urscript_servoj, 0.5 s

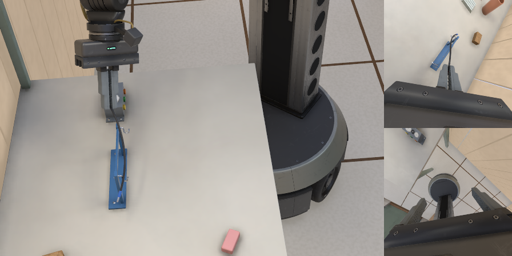R joints 125 26 -82 133 -84 39 -159, 357 -151 288, 0 0 -100, 0 -100 0, 110. L joints 112 -13 -130 64 -69 7 52, 688 60 156, 46 29 -84, 84 -45 31, 4. Torso joints 666. Camera 1246 728 1031, -51 -43 -75, -59 81 -6
servoj([2.1821, 0.4521, -1.4358, 2.3159, -1.4598, 0.6722, -2.7709]) # right
rq_move(0) # right
servoj([1.9620, -0.2285, -2.2724, 1.1157, -1.1986, 0.1297, 0.9114]) # left
rq_move(245) # left
set_torso([0.666])

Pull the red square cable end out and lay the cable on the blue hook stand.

servoj([1.9155, -0.0047, -2.1620, 1.3742, -1.0074, 0.0340, 0.8962]) # left
rq_move(255) # left
